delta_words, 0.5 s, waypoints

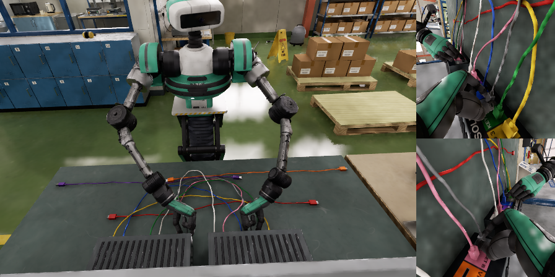R -104 749 445, 4 72 -69, 98 12 18, 2, tips 20 36 123, 16 61 125, 7 45 63, -10 43 55, -22 42 51. L 132 749 447, 0 72 -70, 97 -16 -16, 1, tips 22 -37 124, 15 -61 126, 7 -45 63, -10 -43 56, -22 -42 51. Base. Camera 795, -2 59 81, 100 3 0

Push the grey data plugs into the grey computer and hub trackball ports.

R right 1 down 1 near 2 tipaway 0 close 2t498515495i503484494m500500500r500500500l500500500 L right 3 down 1 near 9 tipnear 1 tipright 1 close 1t497466483i508537480m500499500r500500500l500500500 B500500500
